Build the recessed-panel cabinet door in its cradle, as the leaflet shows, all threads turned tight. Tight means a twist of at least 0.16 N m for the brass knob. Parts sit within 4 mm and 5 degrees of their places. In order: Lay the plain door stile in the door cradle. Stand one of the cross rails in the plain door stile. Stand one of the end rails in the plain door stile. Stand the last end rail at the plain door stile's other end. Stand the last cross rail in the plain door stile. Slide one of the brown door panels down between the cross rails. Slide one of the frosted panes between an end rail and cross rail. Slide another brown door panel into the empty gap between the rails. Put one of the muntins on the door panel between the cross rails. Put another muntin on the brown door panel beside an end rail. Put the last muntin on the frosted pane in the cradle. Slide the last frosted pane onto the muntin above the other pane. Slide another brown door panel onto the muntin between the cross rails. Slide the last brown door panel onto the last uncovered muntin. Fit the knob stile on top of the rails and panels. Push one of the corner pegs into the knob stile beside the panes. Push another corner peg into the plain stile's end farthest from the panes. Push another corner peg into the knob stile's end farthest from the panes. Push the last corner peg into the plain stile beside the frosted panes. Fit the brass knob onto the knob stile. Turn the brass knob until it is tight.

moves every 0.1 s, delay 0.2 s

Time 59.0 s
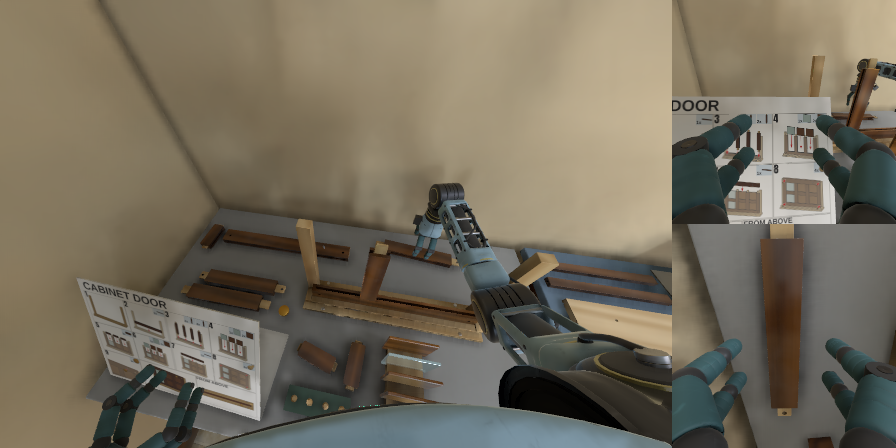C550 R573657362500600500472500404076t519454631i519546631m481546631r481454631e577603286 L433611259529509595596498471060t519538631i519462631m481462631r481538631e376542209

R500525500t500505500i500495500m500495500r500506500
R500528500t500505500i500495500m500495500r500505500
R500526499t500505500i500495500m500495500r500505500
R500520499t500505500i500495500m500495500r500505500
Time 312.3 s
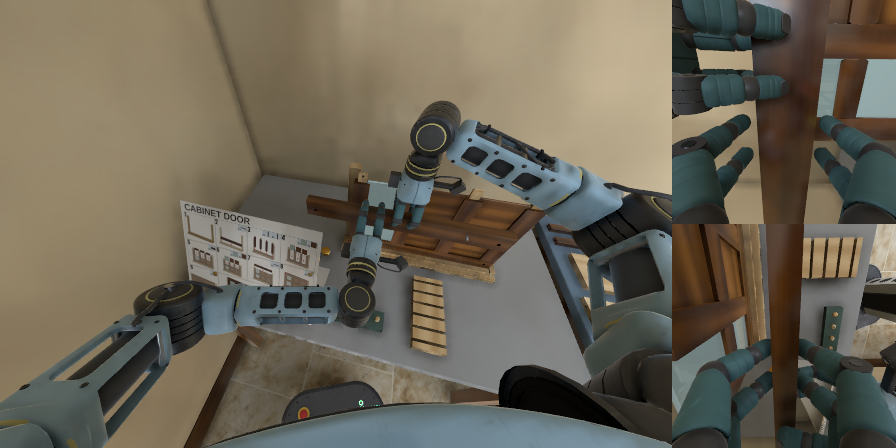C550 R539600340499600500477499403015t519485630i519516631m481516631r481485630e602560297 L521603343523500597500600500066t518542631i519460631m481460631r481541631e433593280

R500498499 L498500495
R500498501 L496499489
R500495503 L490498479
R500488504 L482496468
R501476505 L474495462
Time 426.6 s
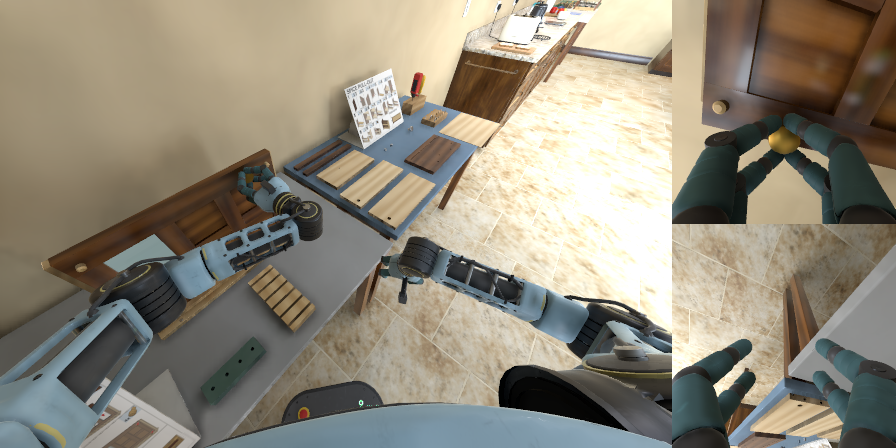C550 R546650331508594534403499524059t519462631i519538631m481538631r481462631e606592271 L443592367425500566435515426000t520507630i519490631m481493631r481508630e424585284

L498499499449500545500
L498499499450500545500
L499499499450500545500
L499499499450499545500
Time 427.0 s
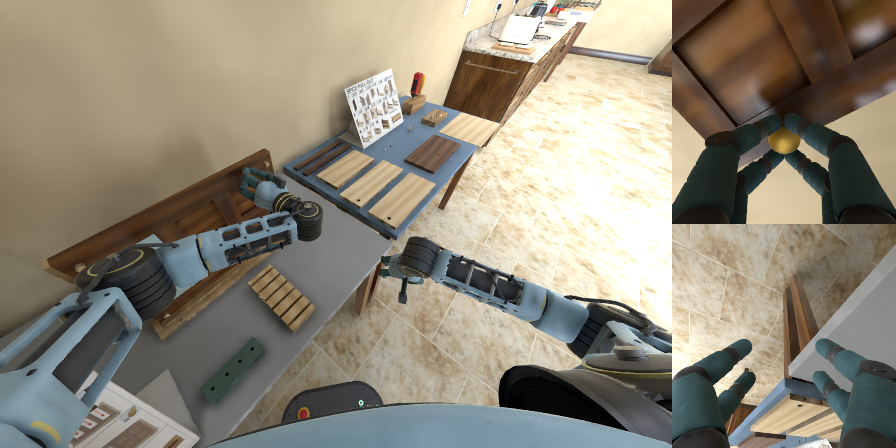C550 R546650331508594534403499524059t519462631i519538631m481538631r481462631e606592271 L443592367425500566447440440000t520507630i519490631m481493631r481508630e422579287

L499499499449499545500
L499499499449500545500e503476508
L498499499449500545500
L498499499450500545500
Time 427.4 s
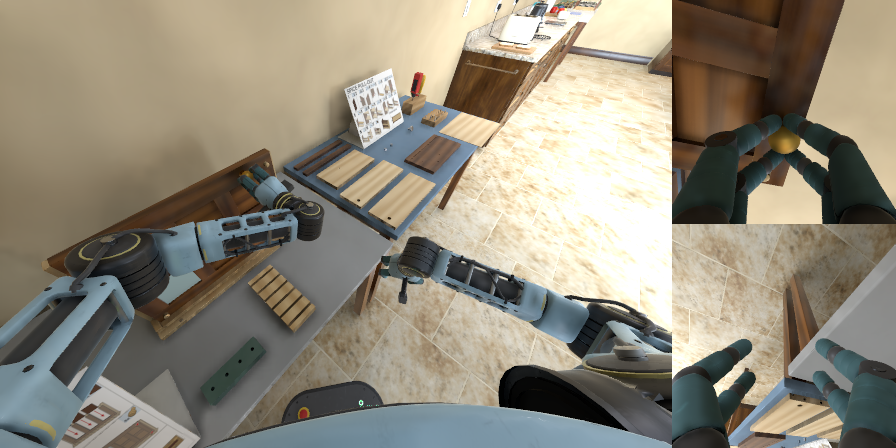C550 R546650331508594534403499524059t519462631i519538631m481538631r481462631e606592271 L443592367425500566492401491000t520507630i519490631m481493631r481508630e423572290

L499499499450500545500
L499499499449500545500
L499499499449500545500
L499499499449500545500
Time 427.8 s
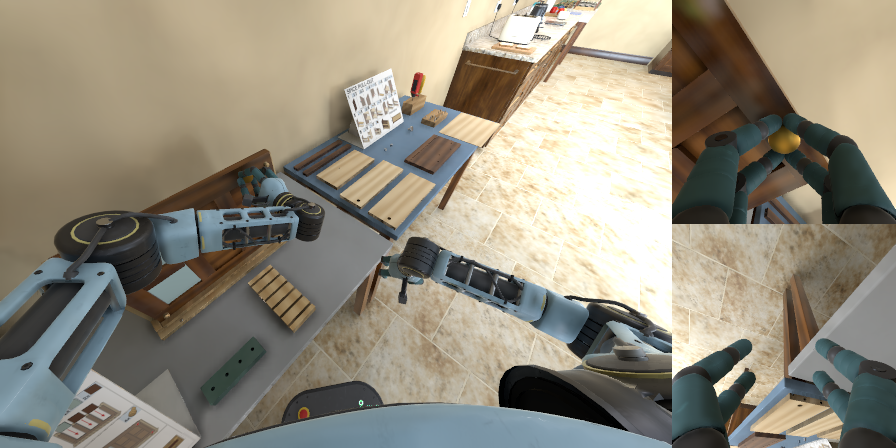C550 R546651331508594534403499524059t519462631i519538631m481538631r481462631e606592271 L443592367425500566541422547000t520507630i519490631m481493631r481508630e424564292

L499499499449500545500
L499499499449500545500
L499499499452500542500
L499499499466500530500
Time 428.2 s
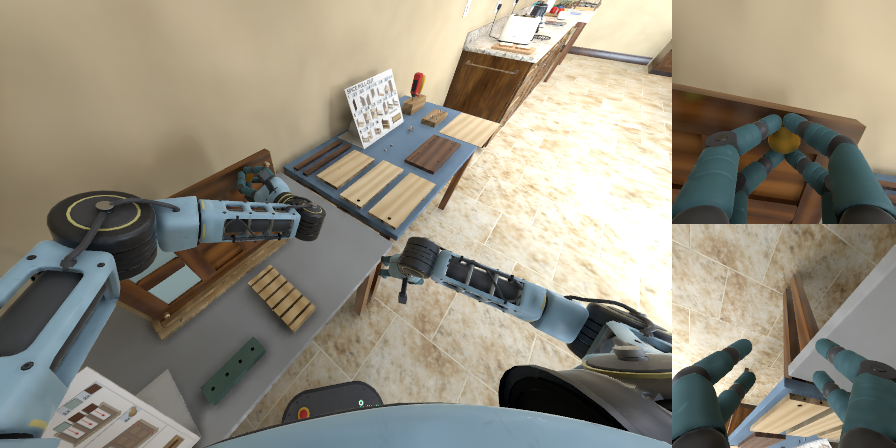C550 R546651331508594534403499524059t519462631i519538631m481538631r481462631e606592271 L443592367425500566566491575000t520507630i519490631m481493631r481508630e427557294

L499499499482500516500
hold
L499500499
hold
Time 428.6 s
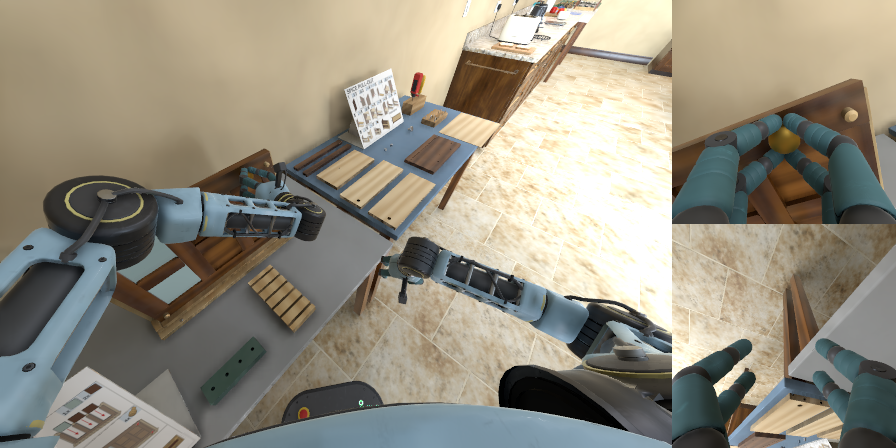C550 R546651331508594534403499524059t519462631i519538631m481538631r481462631e606592271 L443592367425500566561539569000t520507630i519490631m481493631r481508630e429552295

hold
L499499499499500500500t499494497i500511495m500511495r500490495
Lt499501499i500504498m500502498r500497498
L500499499500500500500t499508500i500495500m500493500r500506500
L500500499503500498500t499510501i500492500m500490500r500509501
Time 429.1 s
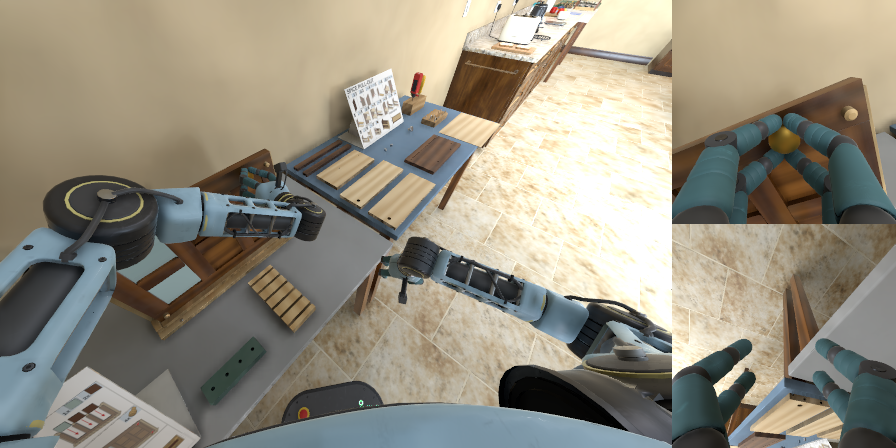C550 R546651331508594534403499524059t519462631i519538631m481538631r481462631e606592271 L443592367425500566560540569001t520507630i519490631m481493631r481509630e429552295

L500500498510500491500t499510501i500492500m500489500r500509501
L499499498518500483500t499506501i500493501m500491501r500508501
L499499498530500473500t499502500i500497500m500495500r500503500
L499499499541500464500t499499500i500499500m500499500
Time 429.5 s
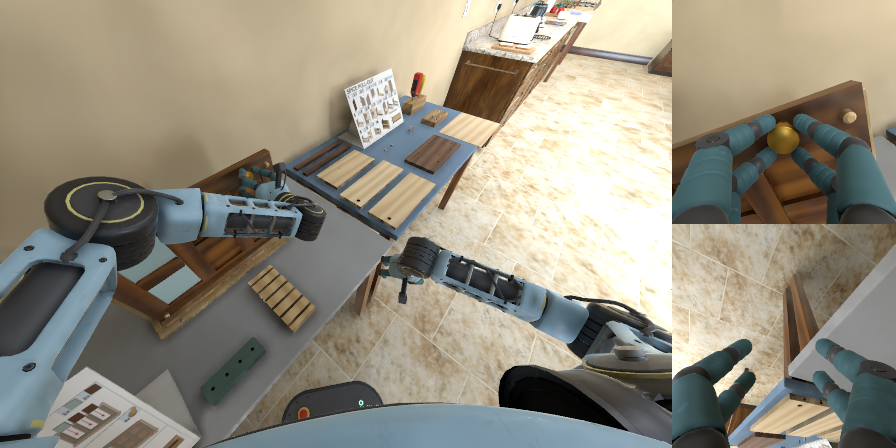C550 R546651331508594534403499524059t519462631i519538631m481538631r481462631e606592271 L443592367425500566562533571018t519518631i519483631m481484631r481517631e429553295

L499500499547500459500i500501500m500501500r500499500
L499500499549500456500t500499500e492520496
L498500498550500456500r500499500
L499499498550500456500m500501500
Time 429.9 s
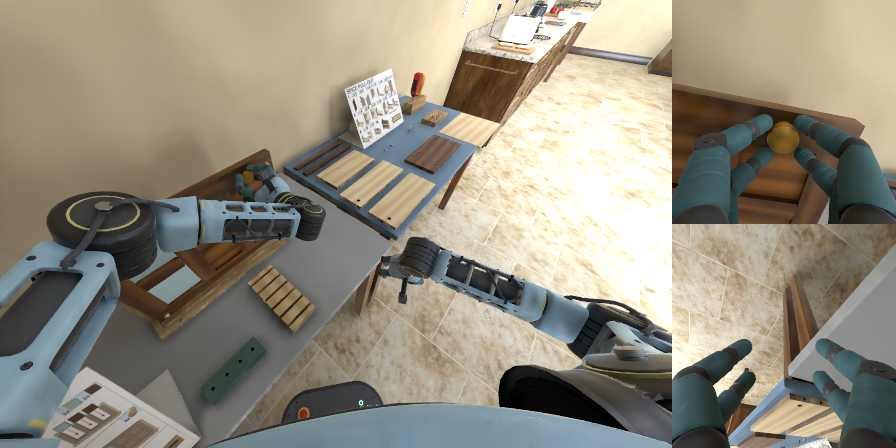C550 R546651331508594534403499524059t519462631i519538631m481538631r481462631e606592271 L443592367425500566563472572020t518518631i519482631m481481631r481518631e427558294

L499499498551500456500
L499499499551500456500
L499500499550500456500
L499500499550500455500
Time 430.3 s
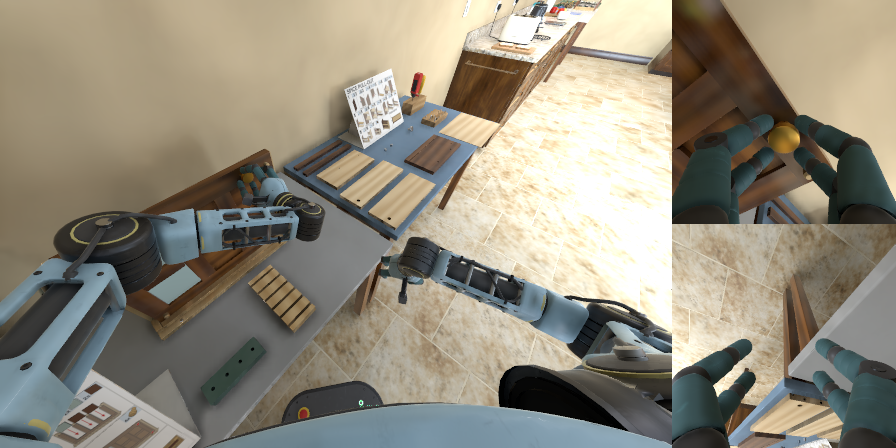C550 R546651331508594534403499524059t519462631i519538631m481538631r481462631e606592271 L443592367425500566531412536019t518517631i519482631m481482631r481518631e424565292

L498499499550500456500e497519493
L499499498550500456500
L499499498550500456500
L500499499550500455500
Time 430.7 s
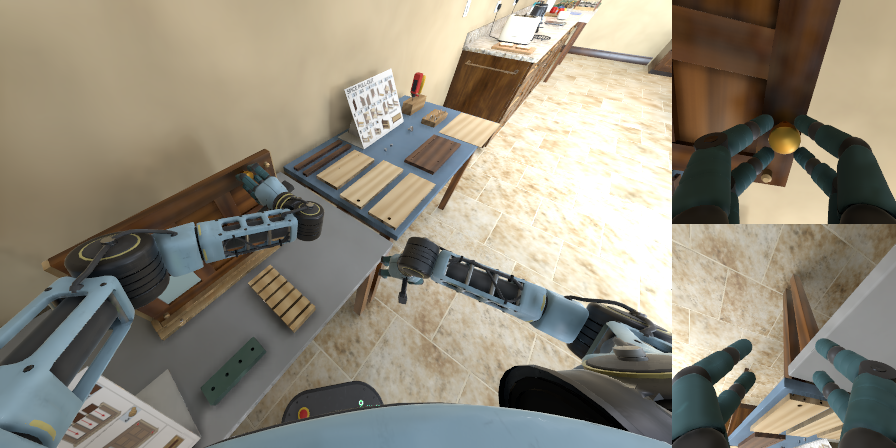C550 R546651331508594534403499524059t519462631i519538631m481538631r481462631e606592271 L443592367425500566481404478019t518517631i519482631m481482631r481518631e423572290

L499499499551500456500
L499499499551500456500e502518492
L499500498551500456500
L499500498550501456500
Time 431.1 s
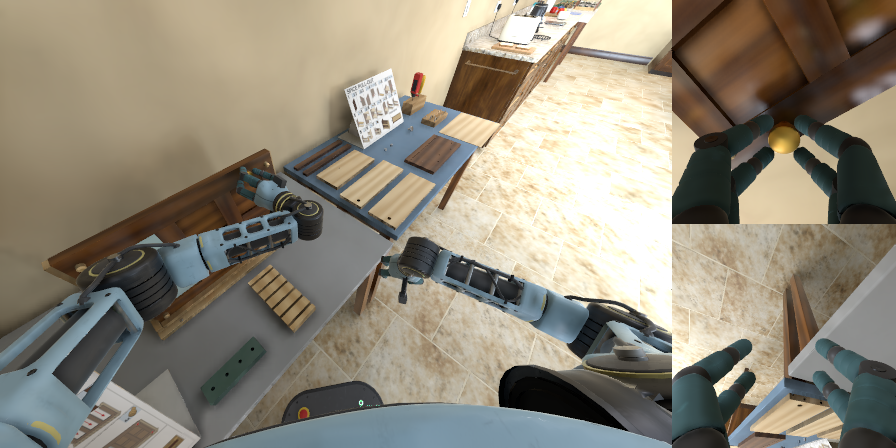C550 R546650331508594534403499524059t519462631i519538631m481538631r481462631e606592271 L443592367425500566442453434019t518517631i519482631m481482631r481518631e423579287

L499500498550501456500
L499499499550500456500
L499499499550500455500e507516492
L499500499550500455500
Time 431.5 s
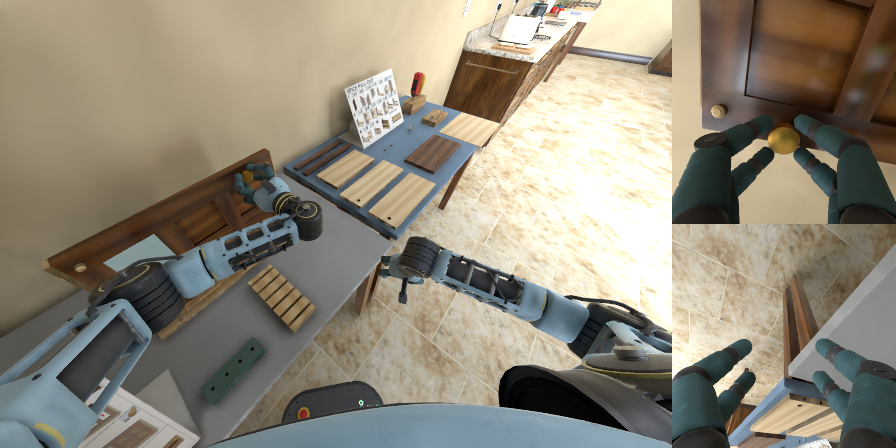C550 R546650331508594534403499524059t519462631i519538631m481538631r481462631e606592271 L443592367425500566437530428019t518517631i519482631m481482631r481518631e424585284

L499500498550500456500
L500500498550500456500
L500499498551500456500e508513491
L499500498548500458500
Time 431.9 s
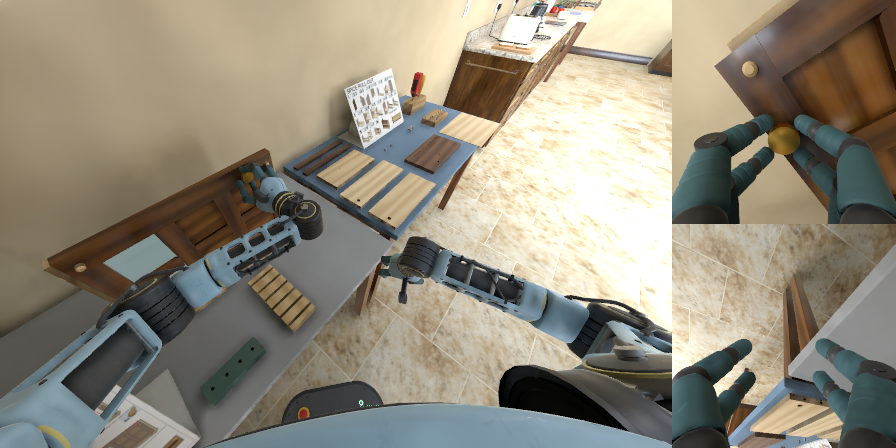C550 R546650331508594534403499524059t519462631i519538631m481538631r481462631e606592271 L443592367425501566470589465019t518517631i519482631m481482631r481518631e426591281

L499500499534500470500
L499500499518500484500
hold
hold
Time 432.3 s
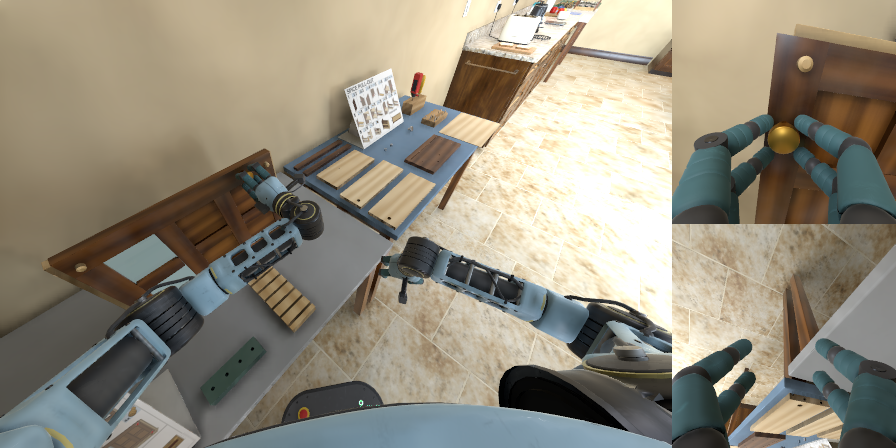C550 R546650331508594534403499524059t519462631i519538631m481538631r481462631e606592271 L443592367425501566512598513019t518517631i519482631m481482631r481518631e429595278

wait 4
L498499498
hold
hold
hold
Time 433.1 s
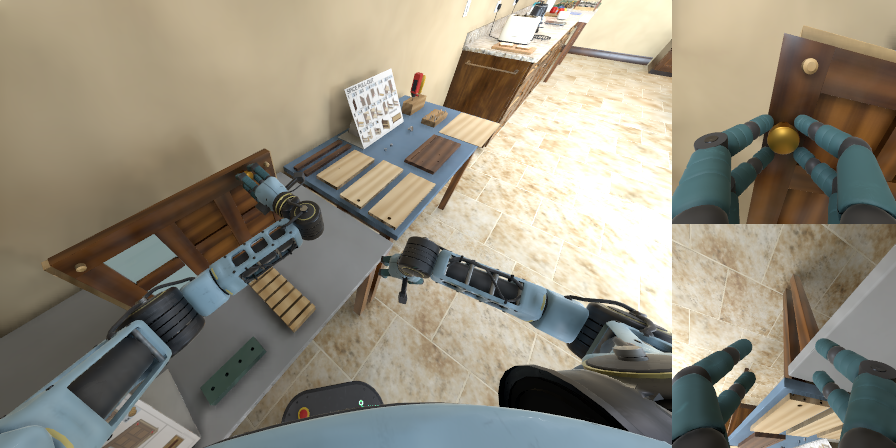C550 R546650331508594534403499524059t519462631i519538631m481538631r481462631e606592271 L443592367425500566514598516019t518517631i519482631m481482631r481518631e429596278

hold
L500499499500500501500t500495500i500505500m500505500r500495500
L500499500499500502500
L500499500497500504500t500495500i500505500m500505500r500495500
L499499499494500505500t500495500i500505500m500505500r500495500
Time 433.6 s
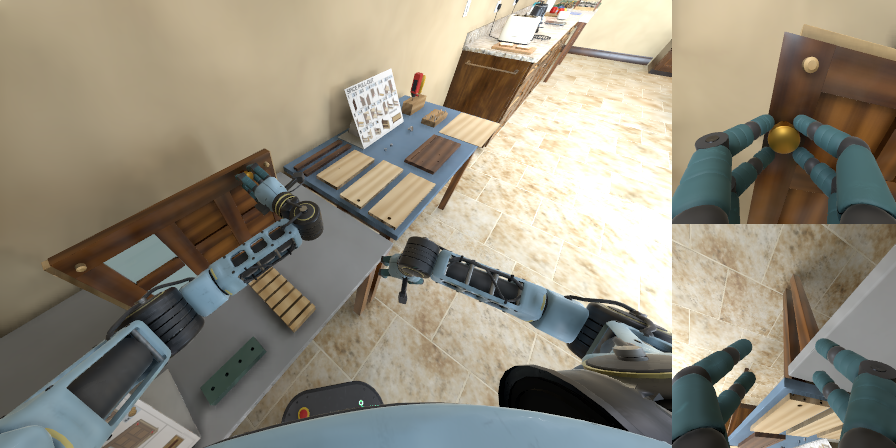C550 R546650331508594534403499524059t519462631i519538631m481538631r481462631e606592271 L443592367425500566514598516015t518515631i519484631m481484631r481516631e429596278

L499499499488500511500t500494500i500505500m500501500r500499500
L499499499481500517500t500494500i500505500m500499500
L499499499470500527500t500493500i500501500m500499500
L499499499460499535500t500497498i500505498m500505498r500494498e493487509
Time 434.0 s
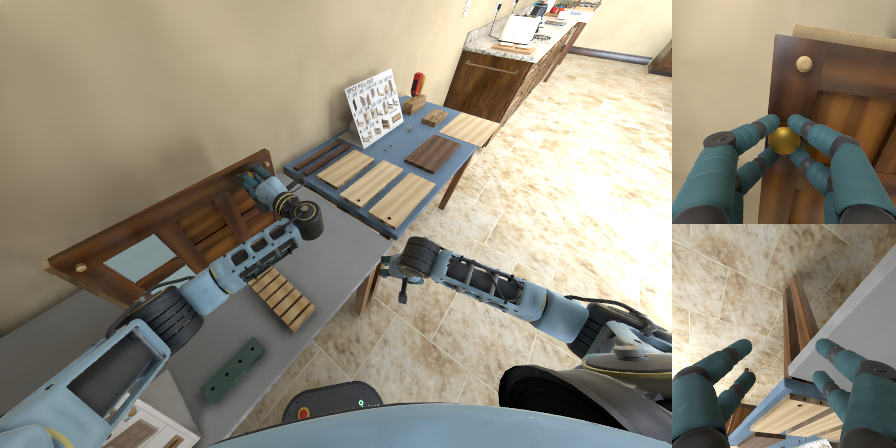C550 R546650331508594534403499524059t519462631i519538631m481538631r481462631e606592271 L443592367425500566505600506005t519510632i519489632m481487631r481513632e429595278

L498499499454499541500t500495497i500509496m500511497r500488496
L498499499452499543500t499493495i500514493m500515494r500484493
L498499498451500543500i500512494
L499499498451500543500t499494497
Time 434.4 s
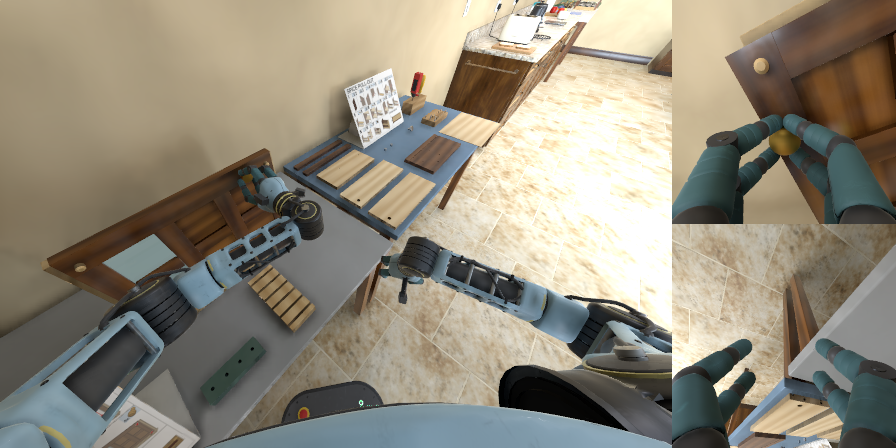C550 R546650331508594534403499524059t519462631i519538631m481538631r481462631e606592271 L443592368425499566466586462000t519506631i519492631m481489631r481513631e427592280

L499499498451500543500r500486494e494481510
L499499499452499543500
L499499499452499543500
L499499499451499543500
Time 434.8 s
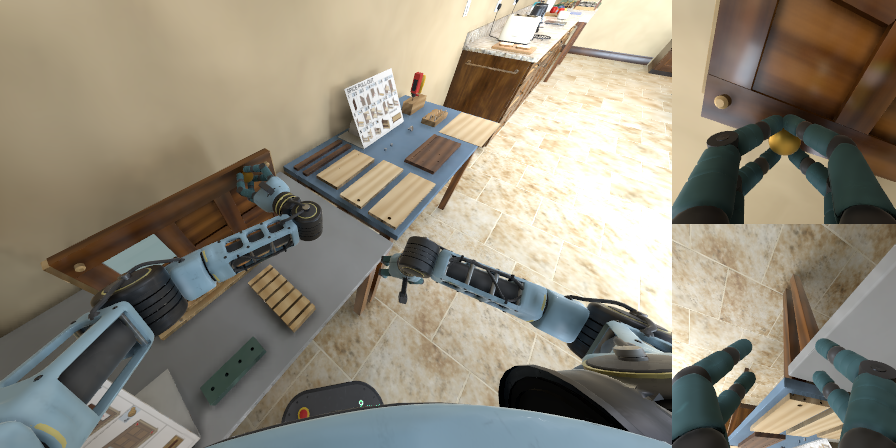C550 R546650331508594534403499524059t519462631i519538631m481538631r481462631e606592271 L443592367425499566436527428000t519506630i519493630m481490631r481512631e424587283

L499498499451499543500
L499498499451499543500
L499499499451499543500e499479509
L499499499451500543500
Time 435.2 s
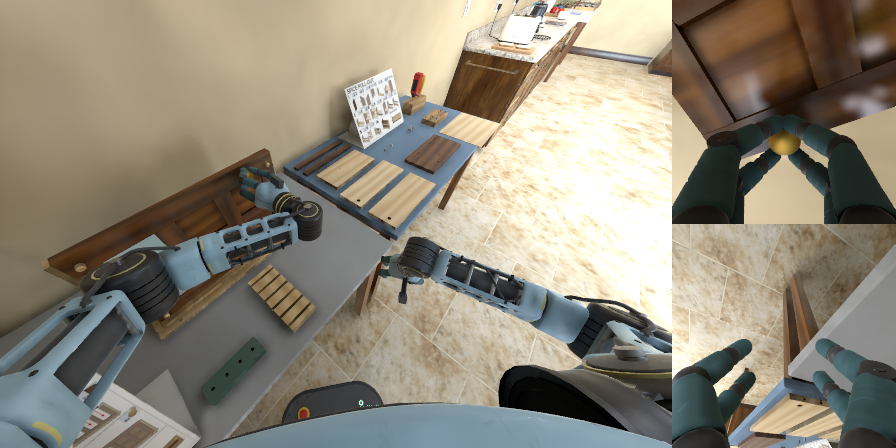C550 R546650331508594534403499524059t519462631i519538631m481538631r481462631e606592271 L443592367425499566442452434000t519506630i519493630m481490631r481512631e423580286

L499499499451500543500
L499499499451500543500
L500499499451499543500
L500499499451499544500
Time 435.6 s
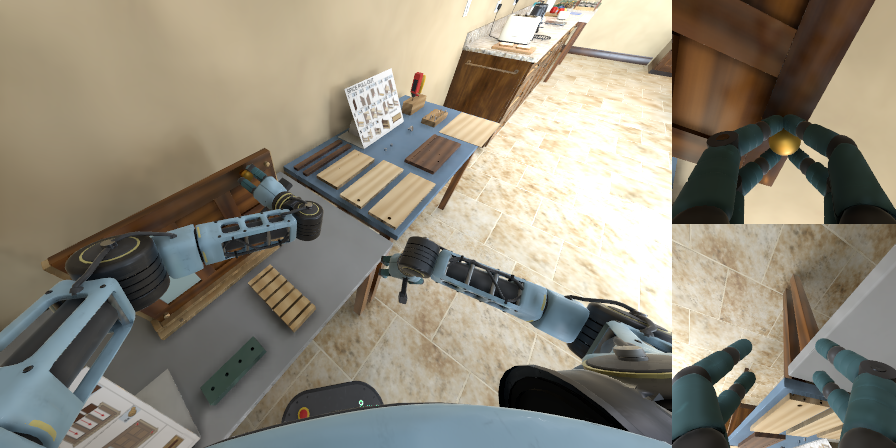C550 R546650331508594534403499524059t519462631i519538631m481538631r481462631e606592271 L442592368425500566480405477000t519506630i519493630m481490630r481512631e422573289

L500499499452499544500
L499499499451500543500e506477507
L499499499451500543500t499496498i500510495m500508496r500487495
L500499499453500542500t498496498i500512495m500508496r500486494
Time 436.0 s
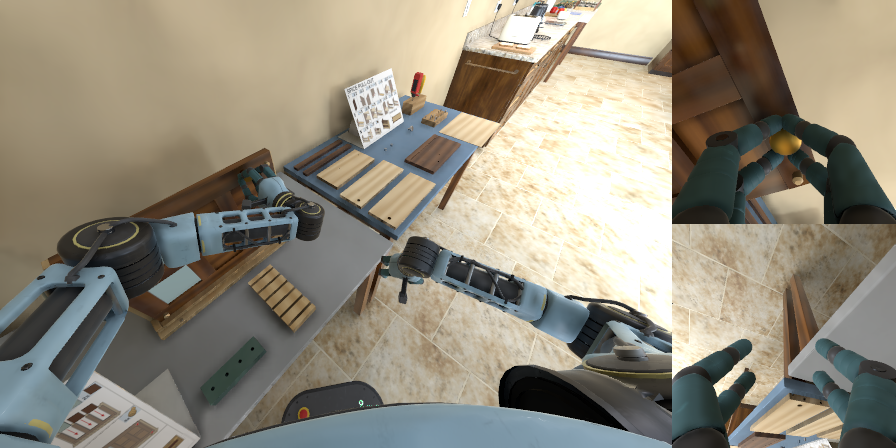C550 R546650331508594534403499524059t519462631i519538631m481538631r481462631e606592271 L443592368425499566530411533000t520504629i519492630m481493629r481512631e424567291

L500498499462500534500
L500498499472499525500
L500499499501500499500i500514494m500504498
Li500515494
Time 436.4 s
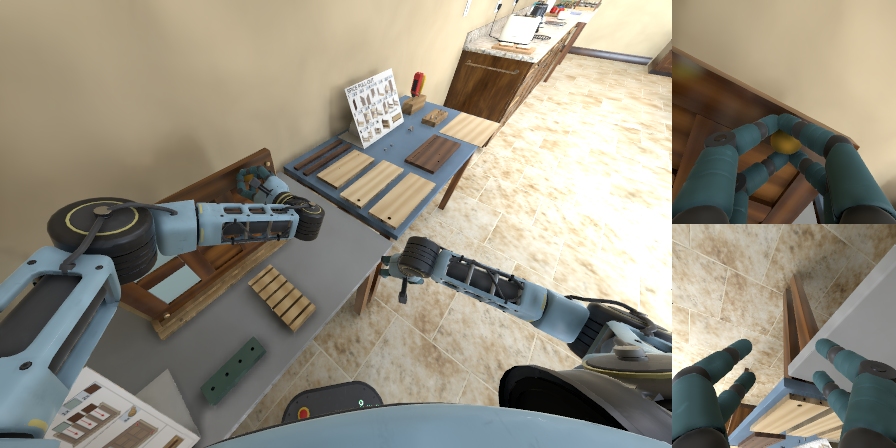C550 R546650331508594534403499524059t519462631i519538631m481538631r481462631e606592271 L442592368425499566560458568000t521500628i519490631m481498627r481511631e426560293

hold
Lm500505498r500487495
hold
Lt498498500i500512495m500503499r500490496
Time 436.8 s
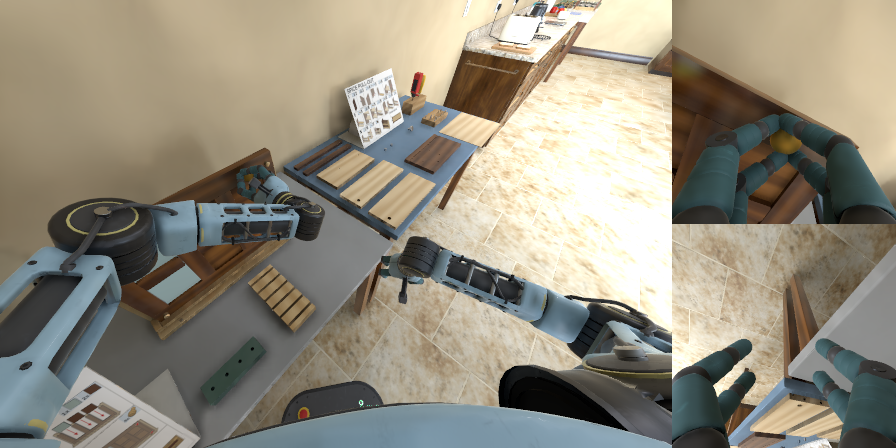C550 R546650331508594534403499524059t519462631i519538631m481538631r481462631e606592271 L442592368425499566559453566000t521502628i519491631m481497628r481509630e425560293

L499500499498500502500t498499500i500510496m500502500r500492497
L499500499495500505500
L499500499492500507500m500502499r500491496
L499499499490500508500t498498499i500512495m500503498r500489495
L499499499492500507500i500514494m500504498r500488494
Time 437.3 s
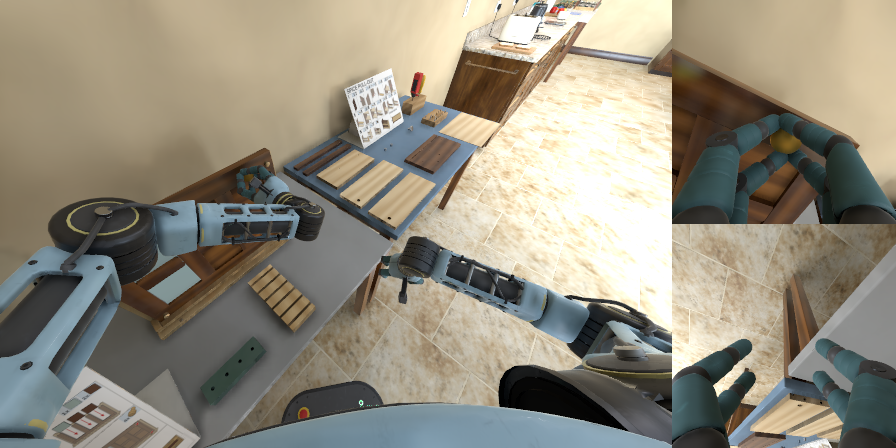C550 R546650331508594534403499524059t519462631i519538631m481538631r481462631e606592271 L442592368425499566560456567000t521502629i519490631m481497628r481510631e425560293

Lt498498499m500504498r500487494
Li500515493
Lt497498499i500516493m500504498r500485494
hold
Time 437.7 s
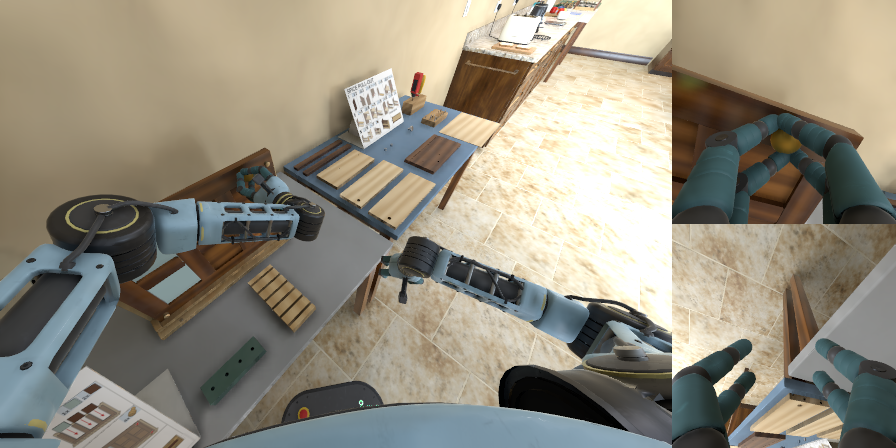C550 R546650331508594534403499524059t519462631i519538631m481538631r481462631e606592271 L442592368425499566563466570000t521501628i519490631m481499627r481511631e426559294

hold
Lt498499499i500514493m500503498r500487494
Lt498508502i500504497m500493501r500497497
Lt498523504i500487500m500477504r500513500
Lt498529504i500478500m500469504r500522500
Lt498529503m500468503r500522500
Lt498530501i500486500m500483501r500517499
Lm500493500
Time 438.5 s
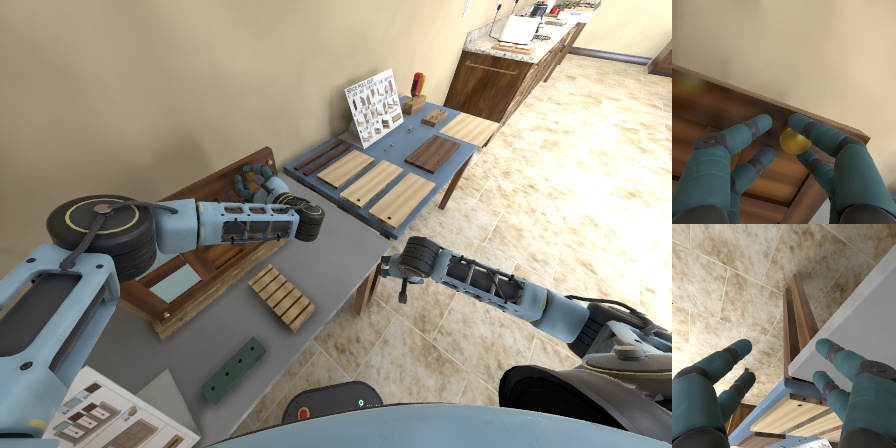C550 R546650331508594534403499524059t519462631i519538631m481538631r481462631e606592271 L442592367425499566563466570021t520514629i519477632m481478631r481525632e426559294

Lt499505500m500499500r500502500
L500499497t500496500r500498500
L501499495
L504499493t500496500r500497500
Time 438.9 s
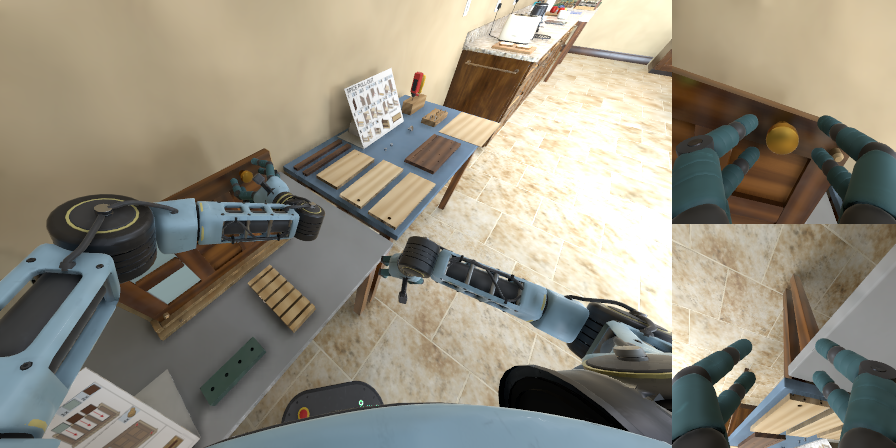C550 R546650331507594534403499524059t519462631i519538631m481538631r481462631e606592271 L442592368425499566563467570054t518538631i519467631m481467631r481536631e426558293

L510500490r500498500
L517500484
L527500477e524481505
Re500500501 L533499470e542460507
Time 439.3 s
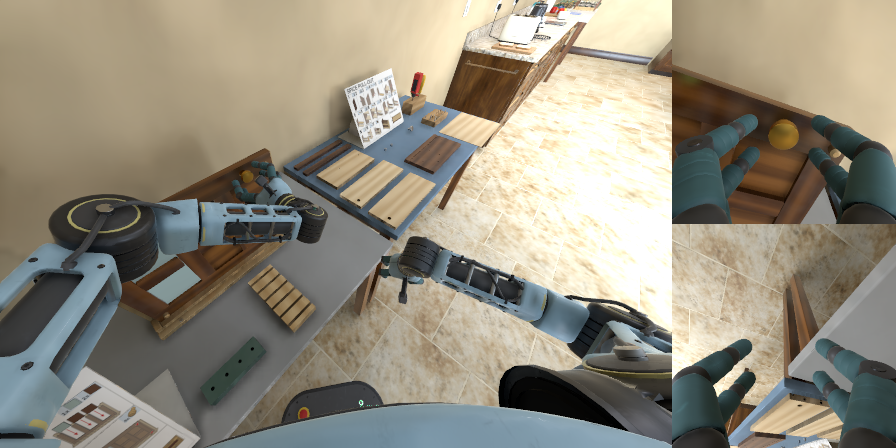C550 R546650331508594534403499524059t519462631i519538631m481538631r481462631e606592271 L445592366425499566563467570050t518533631i519467631m481467631r481534631e426559294

L537498466e557449504
L535498465e559457499
L528498470e547469495
L519499478e533483495
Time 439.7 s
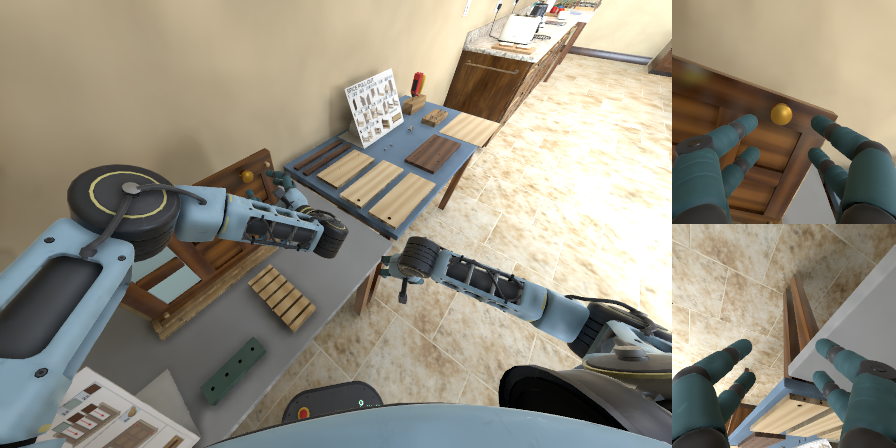C550 R546650331508594534403499524059t519462631i519538631m481538631r481462631e606592271 L456592356426499567564467569050t518533631i519467631m481467631r481533631e438549296

L509499488e517492497
Le508498499
hold
hold
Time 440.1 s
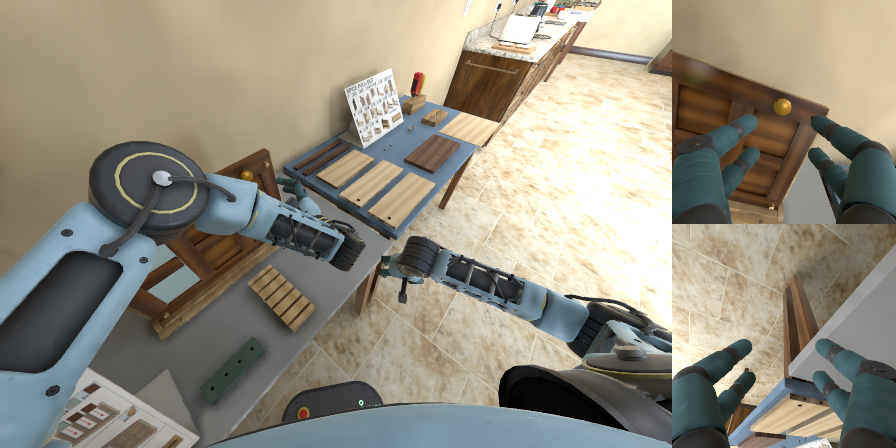C550 R546650331508594534403499524059t519462631i519538631m481538631r481462631e606592271 L463592350425499567563467570050t518533631i519467631m481467631r481533631e450541294

hold
L501501504500502500500t500492500i500509500m500509500r500492500
L502502512500504500500t500488500i500512500m500512500r500488500
L504504525500507499500t500497500i500505499m500505499r500495500
L506506537499510499500t500488497i500519494m500519494r500481495e497513502
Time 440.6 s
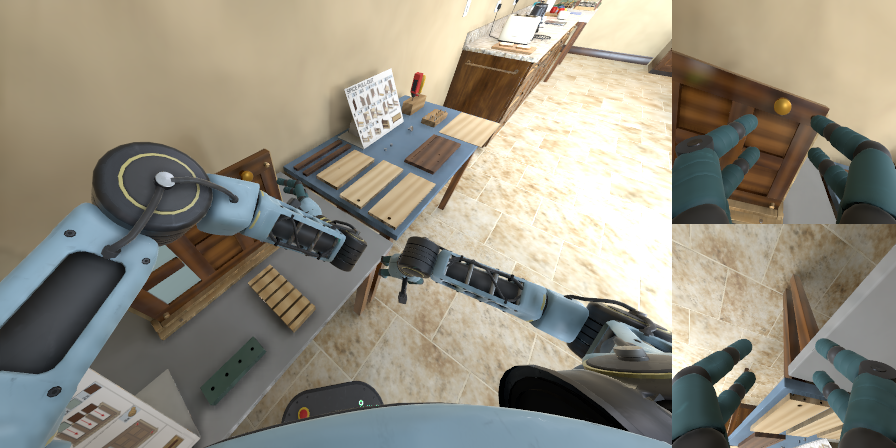C550 R546650331508594534403499524059t519462631i519538631m481538631r481462631e606592271 L463592350425499567563467570047t518532631i519468631m481468631r481532631e451541294

L508508547499513499500t500497500i500506499m500506499r500495499e490521503
L507508551499515500500t500487496i500519494m500519494r500482494e484528504
Re500500500 L503507549500514500500t500502501i500496502m500496502r500503502e484530503
L497506544500511500500i500494502r500505502e483528501
